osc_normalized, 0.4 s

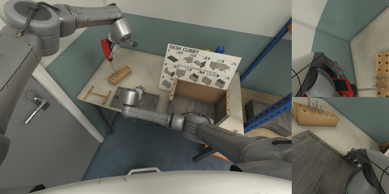R 610 18 806, -2 1 -100, 94 -35 -2, 104, tips 6 -38 116, 25 137 117, 7 136 118, -12 136 115. L 802 146 1047, -9 49 -87, -99 -12 3, 35, tips 14 -24 134, 27 -74 135, 6 -76 136, -10 -77 131. Base. Head -5 56. Camera 128 -5 1568, 55 -5 -83, -9 -100 0

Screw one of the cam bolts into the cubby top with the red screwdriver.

[0.000, -0.003, 0.000, 0.000, 0.000, 0.000, -1.00, 0.000, 0.006, 0.000, 0.000, 0.000, 0.000, 0.000, 0.000, 0.000, 0.006, 0.003, 0.001, -0.010, 0.097, -0.112, -0.144, -0.037, -0.001, 0.62, 0.000, 0.000, 0.000, 0.005, -0.013, 0.005, 0.000, 0.000, 0.000, 0.000, 0.000, 0.000, 0.000, 0.000, 0.000, 0.000, 0.000]
